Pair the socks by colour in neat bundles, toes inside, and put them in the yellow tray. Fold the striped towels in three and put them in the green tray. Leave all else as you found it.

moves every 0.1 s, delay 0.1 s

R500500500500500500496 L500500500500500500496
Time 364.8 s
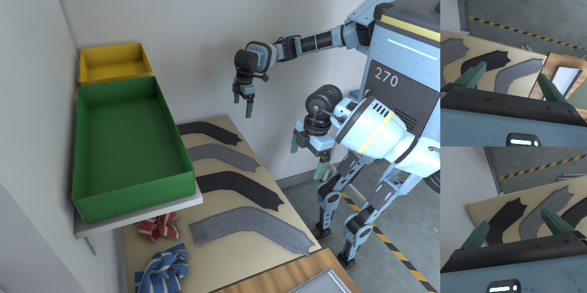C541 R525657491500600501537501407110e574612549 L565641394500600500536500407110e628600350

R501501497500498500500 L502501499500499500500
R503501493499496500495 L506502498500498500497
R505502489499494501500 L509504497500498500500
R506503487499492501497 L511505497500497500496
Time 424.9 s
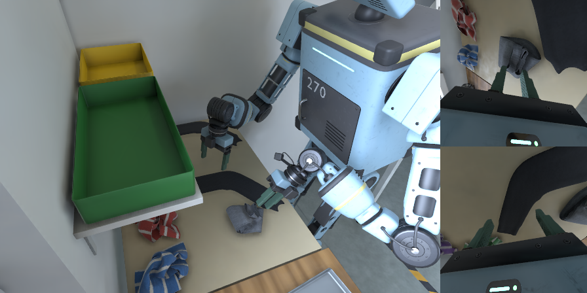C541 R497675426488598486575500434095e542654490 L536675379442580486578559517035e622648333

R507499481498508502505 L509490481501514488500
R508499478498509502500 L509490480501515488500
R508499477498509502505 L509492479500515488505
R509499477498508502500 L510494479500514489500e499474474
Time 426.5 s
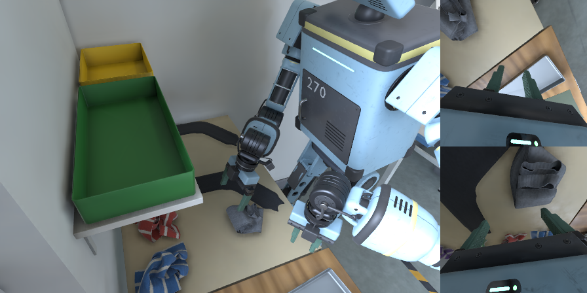C541 R513677387470594485545500411110e548650464 L558665339496600501586504449040e630612303

R504502491e495497497 L505500491499503497500
R501501496e497498499
R500500499e499499500
R501500500500501500500 L500500500499500500500
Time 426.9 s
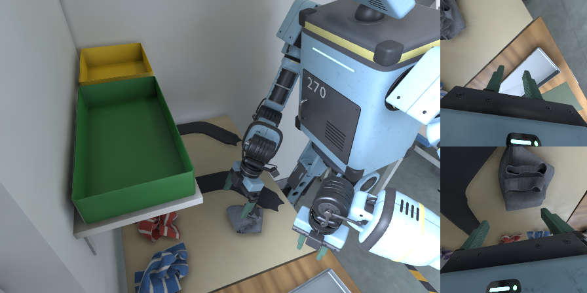C541 R515677383469594485544500410110e547649463 L560665336500600501584501445040e630610302

hold
hold
R502502497e498499500
R505505494499501500500e497498499
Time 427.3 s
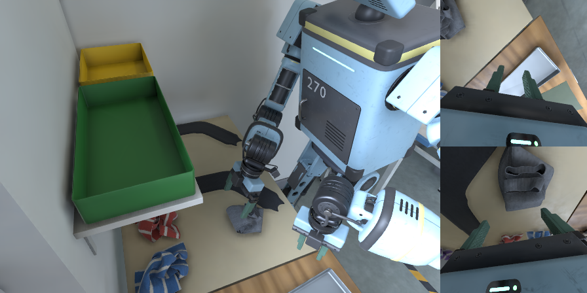C541 R515678383469594486543500410110e547649463 L560665336500600500584500445040e630611302

R506507492499503501500e497498498
R507508491500503502500e499498495
R508508490500503502500e498497495
R507509491499503501500e496496496
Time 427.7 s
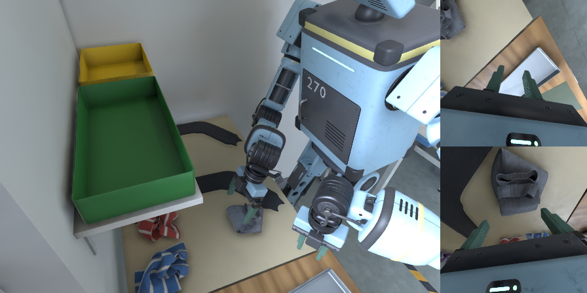C541 R518681380467593486540500408110e546648461 L560665336500600500584500445040e630611302

R506510494e496497498
R504510496500501500500e496498500
R502510498e496498501
R501511499e496499502
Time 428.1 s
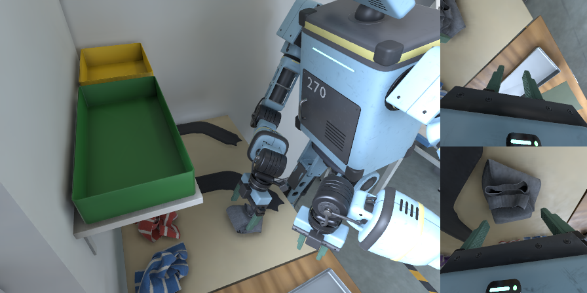C541 R520685377466593486537500407110e544647460 L560665336500600500584500445040e630611302

R501513500e499501503
R501514501500500500500e501502503
R500512500
R500512500
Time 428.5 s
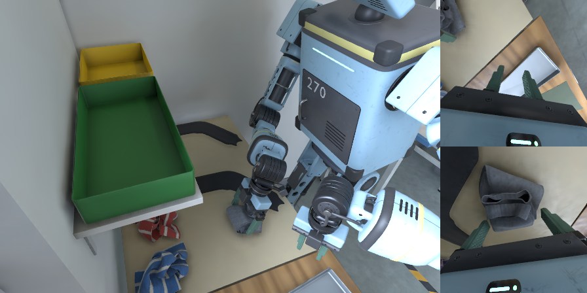C541 R521691377466593486537500407110e544647461 L560665336500600500584500445040e630611302

R501509500
R501505500
R500502500
hold
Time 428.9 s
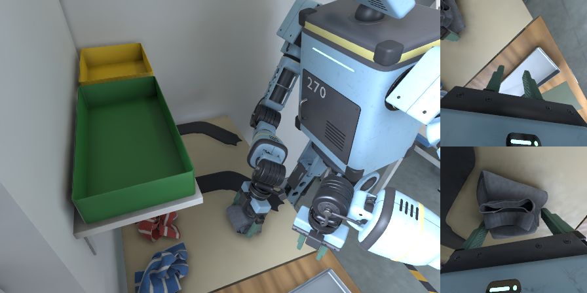C541 R521694377466593486537500407110e545647461 L560665336500600500584500445040e630611302

hold
R500500500500500500490
R500500500500500500490
hold
R500500500500500500503
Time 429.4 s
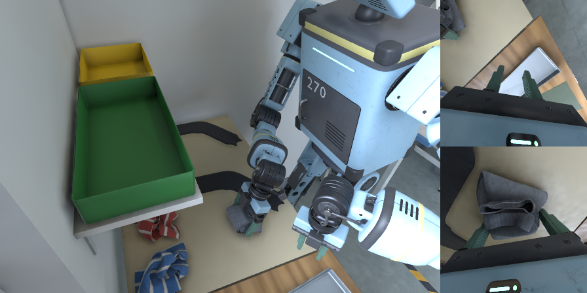C541 R521694377466593486537500407100e545647461 L560665336500600500584500445040e630611302

R500500500500500500494
hold
hold
hold
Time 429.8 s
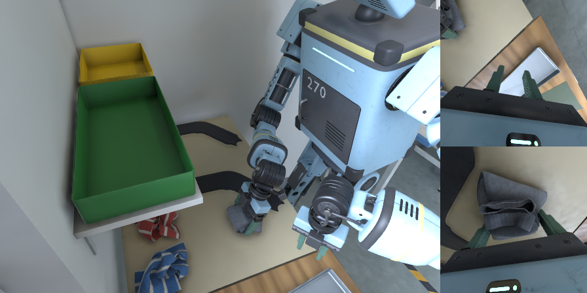C541 R521694377466593486537500407094e545648461 L560665336500600500584500445040e630611302

R500500500500500500492
hold
hold
hold
R500500500500500500492
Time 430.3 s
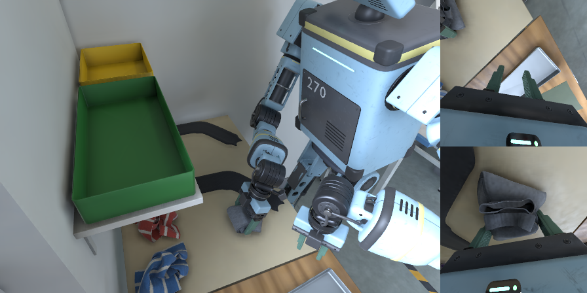C541 R521694377466593486537500407086e545648461 L560665336500600500584500445040e630611302

hold
hold
hold
R500500500500500500492
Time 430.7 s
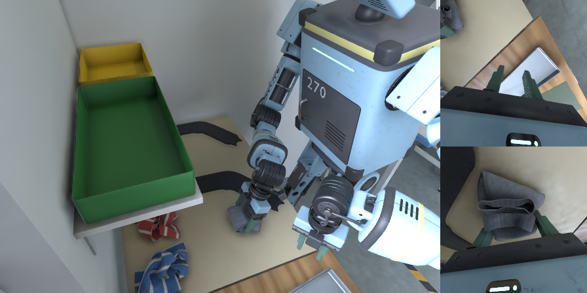C541 R521694377466593486537500407078e545647461 L560665336500600500584500445040e630611302

hold
hold
hold
R500500499500500500492
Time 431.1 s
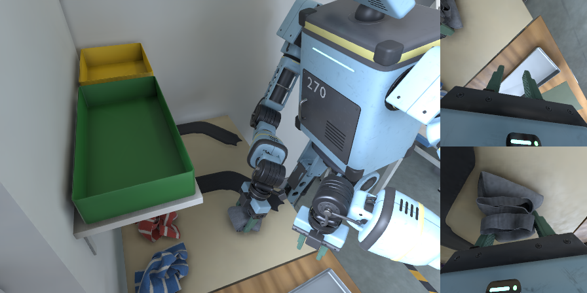C541 R521694377466593487537500407070e545647461 L560665336500600500584500445040e630611302

hold
hold
hold
R500500501499500500492
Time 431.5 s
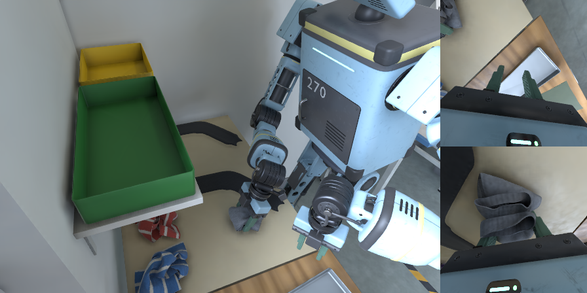C541 R521694377466593487537500407062e545647461 L560665336500600500584500445040e630611302

hold
hold
hold
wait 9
R499496500
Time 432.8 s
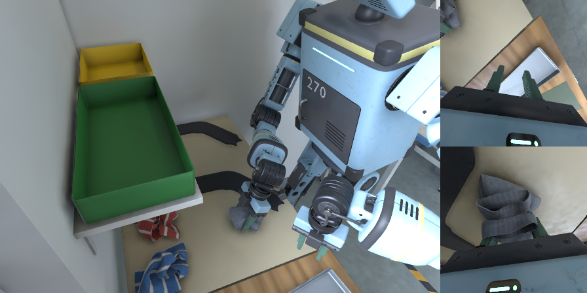C541 R521694377466593486537499407054e545648462 L560665336500600500584500445040e630611302

R498492500
R497488501
R497486501
R497485501
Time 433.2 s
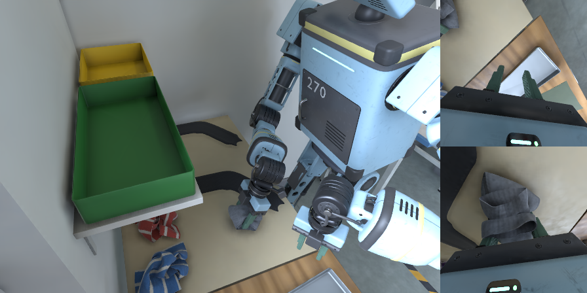C541 R520690378466593486537499407054e544647462 L560665336500600500584500445040e630611302

R497485501
R497485501
R498487501501500500503
R498490501
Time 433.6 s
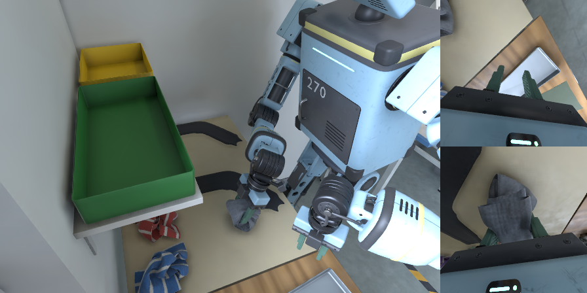C541 R519684378466593486537499407054e542646461 L560665336500600500584500445040e630611302

R499493501
R499497500500500500497
hold
hold
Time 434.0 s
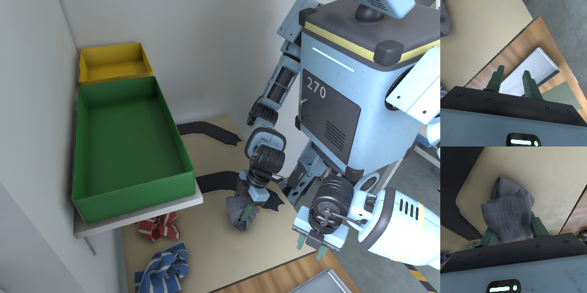C541 R518681378466593486537500407054e542646461 L560665336500600500584500445040e630611302

hold
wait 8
R500499500500500500495
R500498500500500500490
R500497500
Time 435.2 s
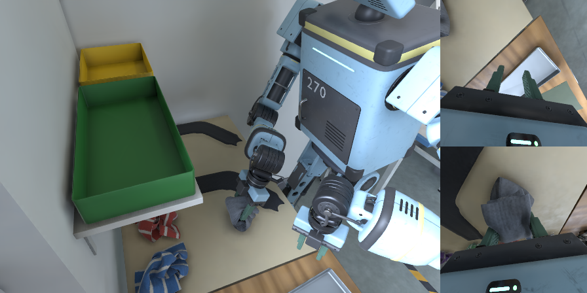C541 R518681378466593486537500407047e542646461 L560665336500600500584500445040e630611302

R499496501500500500492
R498495501
R498495501
R497492503499500501500
